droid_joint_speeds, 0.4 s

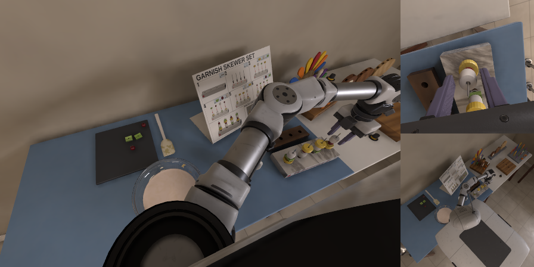R joints 51 97 100 54 79 87 -11, 392 -656 100, 1 0 -100, -100 4 -1, 39. Torso joints 681. Base. Head -22 52. Camera 240 -28 606, 57 -23 -79, -38 -93 0

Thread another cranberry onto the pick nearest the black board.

[-0.04, 0.15, -0.08, 0.04, -0.07, 0.14, -0.01, 0.72, 0.000, 0.000, 0.000, 0.000, 0.00, 0.00]
